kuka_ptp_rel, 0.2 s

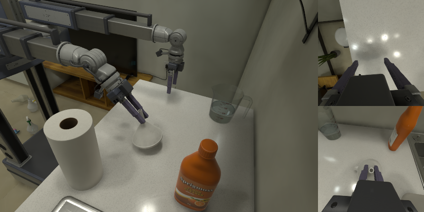R joints -1 71 104 1 -46 -1, 792 -161 1039, 69 1 -72, 2 -100 0, 17. L joints 0 146 197 0 -90 0, 793 170 972, 0 0 -100, 0 -100 0, 80. Torso joints 721. Camera 990 -594 1479, -25 74 -63, 93 36 6

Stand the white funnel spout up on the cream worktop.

R: PTP_REL {A1 -2.13, A2 -6.7, A3 -6.9, A4 -0.13, A5 0.12, A6 0.17}
R: GRIP(14.3)
